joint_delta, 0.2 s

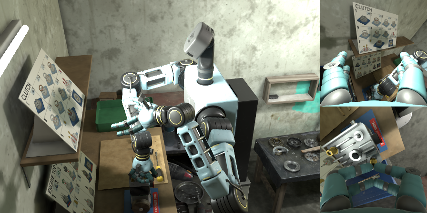R joints 87 -1 -110 97 81 -66 -47, 341 100 208, 5 8 -100, -84 55 0, 1, tips 19 -9 108, 19 8 108, -19 6 108, -19 -5 108. L joints 11 70 41 143 -80 68 -58, 384 204 640, 74 -59 -32, -54 -81 24, 112, tips 19 66 131, 19 -66 131, -19 -66 131, -19 66 131. Torso joints 865. Base. Camera 399 1167 1305, -11 -83 -55, -99 16 -3

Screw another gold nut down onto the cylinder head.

R486503508498471457902499t500503498i500493495m500495496r500505496 L500501499500499499500500 B500500500
